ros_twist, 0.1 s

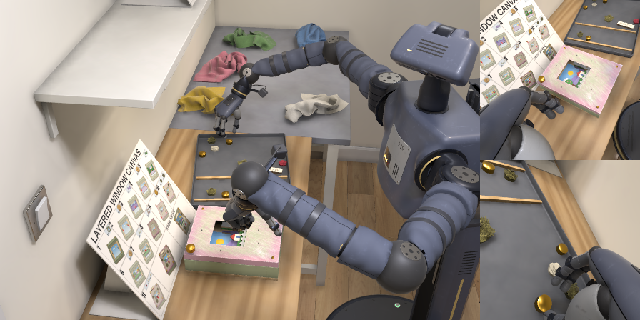R 496 -569 52, 1 0 -100, 87 49 1, 31, tips 15 23 124, 24 70 126, 7 70 125, -10 40 66, -21 39 60. L 502 210 306, -44 0 -90, -57 77 29, 77, tips 15 -1 124, 24 -92 126, 6 -93 125, -10 -40 66, -21 -39 60. Base. Camera 653 1139 1165, -9 -81 -59, -99 13 -2

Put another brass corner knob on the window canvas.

right_twist: {linear: {x: -0.003, y: -0.004, z: -0.026}, angular: {x: 0.00, y: 0.00, z: 0.00}}
right_gripper: {position: 0.032}
right_thumb: {thumb_x: 0.000, thumb_y: 0.000, thumb_z: 0.000}
right_index: {index_x: 0.000, index_y: 0.000, index_z: 0.000}
right_middle: {middle_x: 0.000, middle_y: 0.000, middle_z: 0.000}
right_ring: {ring_x: 0.000, ring_y: 0.000, ring_z: 0.000}
right_little: {little_x: 0.000, little_y: 0.000, little_z: 0.000}
left_twist: {linear: {x: 0.000, y: 0.000, z: 0.000}, angular: {x: 0.00, y: 0.00, z: 0.00}}
left_gripper: {position: 0.077}
left_thumb: {thumb_x: 0.000, thumb_y: 0.000, thumb_z: 0.000}
left_index: {index_x: 0.000, index_y: 0.000, index_z: 0.000}
left_middle: {middle_x: 0.000, middle_y: 0.000, middle_z: 0.000}
left_ring: {ring_x: 0.000, ring_y: 0.000, ring_z: 0.000}
left_little: {little_x: 0.000, little_y: 0.000, little_z: 0.000}
cmd_vel: {linear: {x: 0.000, y: 0.000}, angular: {z: 0.00}}
